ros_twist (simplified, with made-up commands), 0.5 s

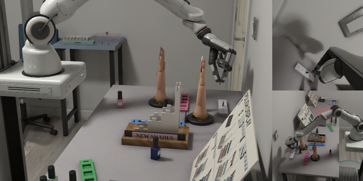R 781 213 134, -1 -33 -94, 100 -7 2, 0, tips 22 54 176, 23 74 178, 9 64 89, -14 60 80, -31 59 73. Base. Camera 692 -1384 627, -17 93 -33, 98 17 -1

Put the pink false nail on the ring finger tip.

twist: {linear: {x: -0.168, y: -0.009, z: 0.151}, angular: {x: 0.00, y: -0.06, z: 0.01}}
gripper: {position: 0.000}
thumb: {thumb_x: 0.000, thumb_y: 0.000, thumb_z: 0.000}
index: {index_x: 0.000, index_y: 0.000, index_z: 0.000}
middle: {middle_x: 0.000, middle_y: 0.000, middle_z: 0.000}
ring: {ring_x: 0.000, ring_y: 0.000, ring_z: 0.000}
little: {little_x: 0.000, little_y: 0.000, little_z: 0.000}
cmd_vel: {linear: {x: 0.000, y: 0.000}, angular: {z: 0.000}}
